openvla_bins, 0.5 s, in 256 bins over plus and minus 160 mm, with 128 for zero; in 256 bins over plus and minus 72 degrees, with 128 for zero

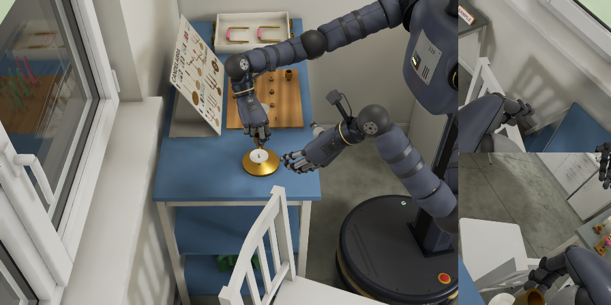R 89 -49 1569, 5 70 71, 42 63 -65, 23, tips 15 27 125, 24 64 125, 6 65 126, -11 43 56, -22 42 51. L 177 -26 1323, -36 -13 92, 61 -78 12, 96, tips 15 12 123, 21 -106 124, 4 -106 125, -13 -107 122, -28 -104 102. Base. Camera 1332, -6 -70 -72

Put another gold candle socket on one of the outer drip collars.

129 143 142 128 125 124 22 128 128 128 128 128 128 128 128 128 128 128 128 128 128 128 128 128 128 128 128 128 255 128 128 128 128 128 128 128 128 128 128 128 128 128 128 128 128 128 128
